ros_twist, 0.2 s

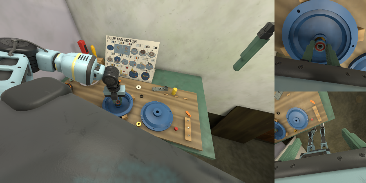R 405 -150 432, 0 0 -100, 0 -100 0, 110. L 363 302 64, 0 1 -100, 48 -88 -1, 31. Base. Camera 114 36 573, 57 30 -77, 46 -89 0

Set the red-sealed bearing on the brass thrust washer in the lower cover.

right_twist: {linear: {x: 0.000, y: 0.000, z: 0.000}, angular: {x: 0.00, y: 0.00, z: 0.00}}
right_gripper: {position: 0.110}
left_twist: {linear: {x: 0.002, y: 0.006, z: -0.046}, angular: {x: 0.00, y: 0.00, z: 0.00}}
left_gripper: {position: 0.027}
cmd_vel: {linear: {x: 0.000, y: 0.000}, angular: {z: 0.00}}
